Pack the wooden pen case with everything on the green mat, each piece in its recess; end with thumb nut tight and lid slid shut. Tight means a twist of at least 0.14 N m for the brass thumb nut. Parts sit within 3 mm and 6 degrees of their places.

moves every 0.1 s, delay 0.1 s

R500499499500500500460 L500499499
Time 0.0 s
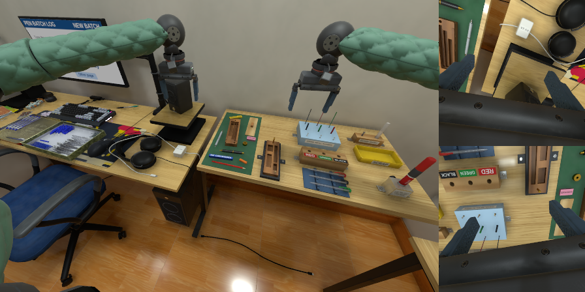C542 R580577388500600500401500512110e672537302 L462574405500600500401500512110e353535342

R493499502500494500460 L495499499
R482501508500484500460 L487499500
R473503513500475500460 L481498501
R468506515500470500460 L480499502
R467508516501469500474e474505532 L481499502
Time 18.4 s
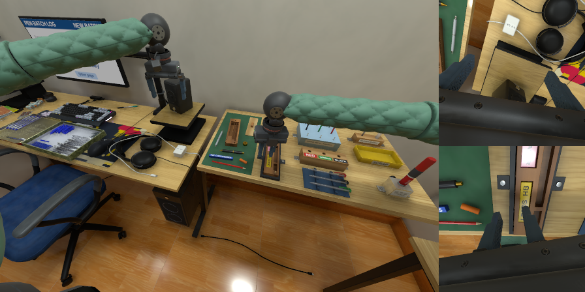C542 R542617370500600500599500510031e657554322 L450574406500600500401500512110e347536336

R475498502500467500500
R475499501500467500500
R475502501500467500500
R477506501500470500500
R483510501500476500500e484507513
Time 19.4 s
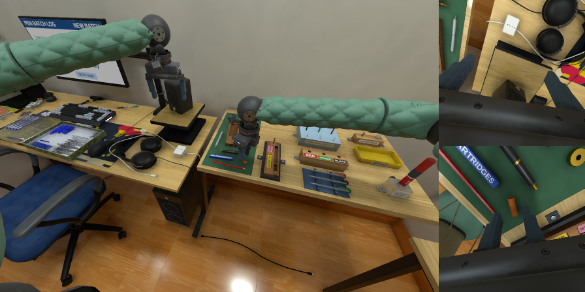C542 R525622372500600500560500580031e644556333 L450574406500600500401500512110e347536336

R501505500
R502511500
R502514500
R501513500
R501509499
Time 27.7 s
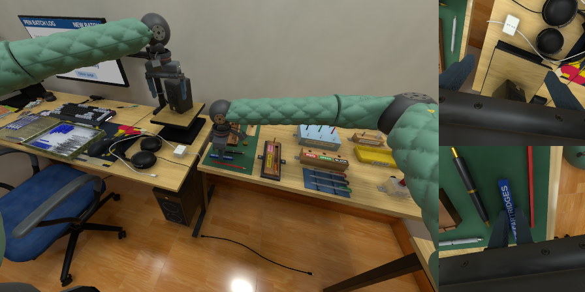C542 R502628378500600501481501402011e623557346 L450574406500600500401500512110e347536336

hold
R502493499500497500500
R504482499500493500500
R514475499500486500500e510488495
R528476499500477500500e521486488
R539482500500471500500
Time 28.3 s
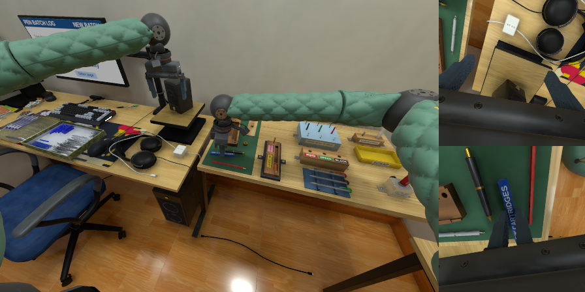C542 R506621378500600501497501400011e629551343 L450574406500600500401500512110e347536336

R543490500500470500500
R544495500499470500500
R544497500500470500500
R544498500500470500500e531500476
R545499500500470499500e529499476
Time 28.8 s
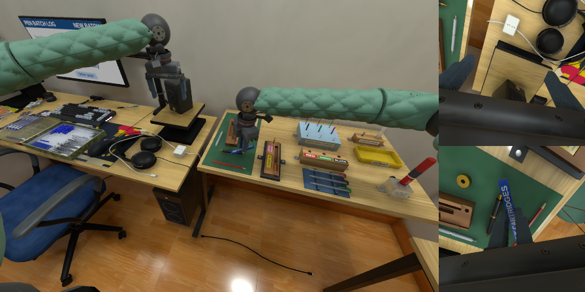C542 R529618378499600500551501414011e647550330 L450574406500600500401500512110e347536336

R545499500500469499500e527500476
R545499500500469500500
R544500500500470500500
R542502500500471500500
R533503500500477499500
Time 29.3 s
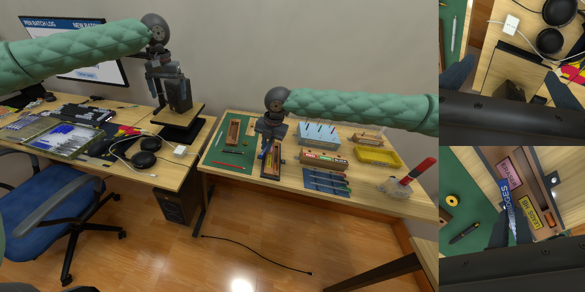C542 R552618379500600500589500454011e663550316 L450574406500600500401500512110e346536336

R522506500500485499500
R511506500500492500500
hold
R501499499
hold
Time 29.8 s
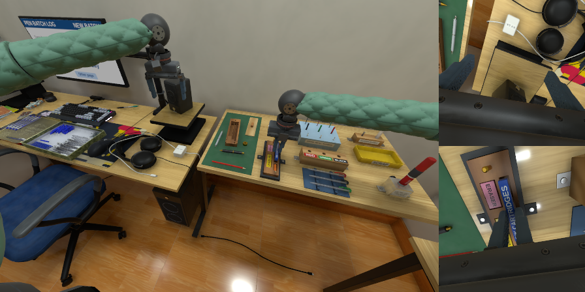C542 R560621380500600500596500473011e666552312 L450574406500600500401500512110e346536336

hold
R501504499e498502503
R501509499e498503503
R501508499
R500506499
hold
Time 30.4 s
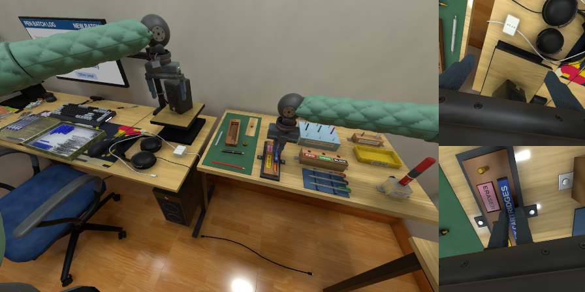C542 R560624380500600500596500473011e666553312 L450574406500600500401500512110e346536336

hold
hold
R501499499501500500540
R501499499500500500540
R500499499500500500540
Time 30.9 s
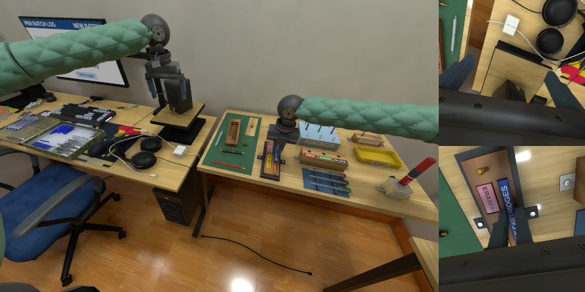C542 R561625380500600500596500473014e666553312 L450574406500600500401500512110e346536336

R500498499500500500540
R500499499500500500540
hold
hold
hold
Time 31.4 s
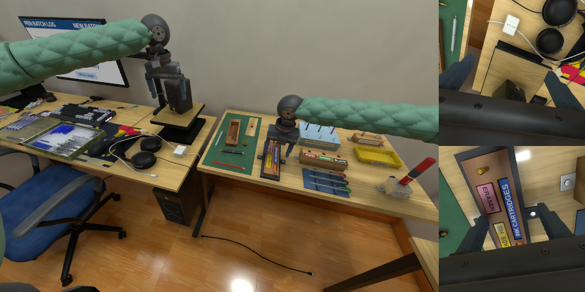C542 R560625380500600500596500473076e666553312 L450574406500600500401500512110e346536336

R499492500
R497480502
R489473511500499500500
R477474524500498500500
R467481534500497500500e464493538
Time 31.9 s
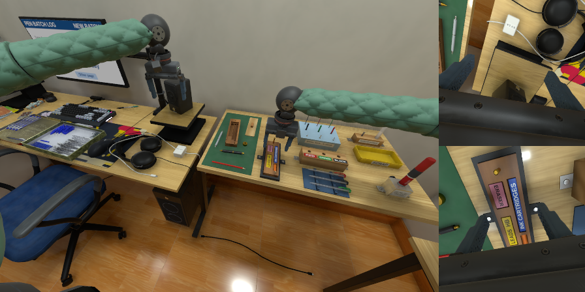C542 R555616385500600500597500474076e661550318 L450574406500600500401500512110e346536336

R463490539500497500500e460497540
R462495539501497500500e456500540
R463497538501497500500e456503537
R463498538501497500500e456505534
R464498538e455505532
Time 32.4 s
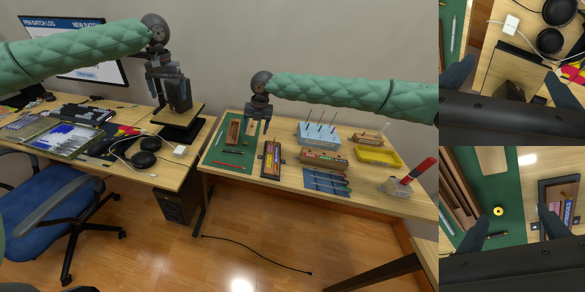C542 R535613406500600500598500479076e640547336 L450574406500600500401500512110e347536335

R465500537501498500500e454506530
R467501535501497500500e453506528
R473503528e460507522
R481503519501499501500
R491503510501499501500
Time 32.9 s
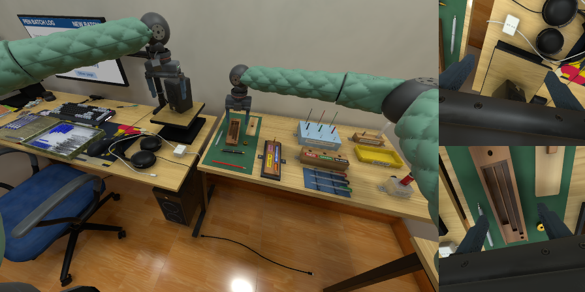C542 R519614423500600500598500483076e621548347 L450574406500600500401500512110e347536335

R498501503
R501499500500500500500
hold
R500499499
hold
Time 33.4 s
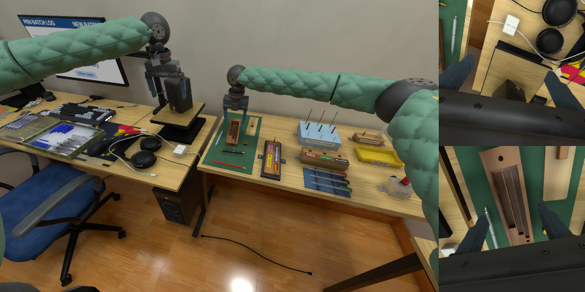C542 R518615424500600500599500483076e619548348 L450573406500600500401500512110e347536335

R501500499
R502506499
R502513499
R502518499
R501519499
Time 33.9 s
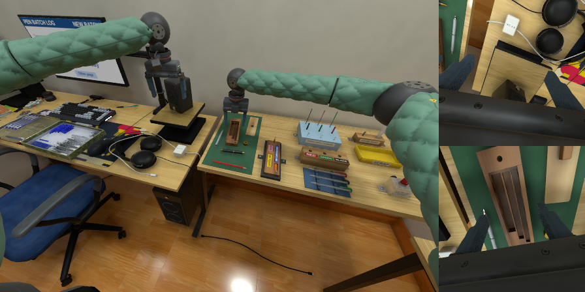C542 R518620424500600500599500483076e619552348 L450573406500600500401500512110e347536335

R501518499
R500516499
R500511499e493508503
R501505499
hold
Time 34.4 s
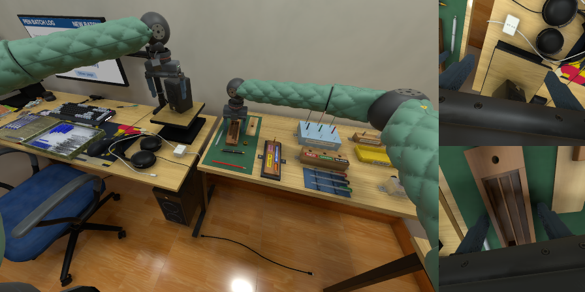C542 R518628424500600500599500483076e619555348 L450573406500600500401500512110e347536335

hold
hold
R500498499500500500474
hold
hold
hold
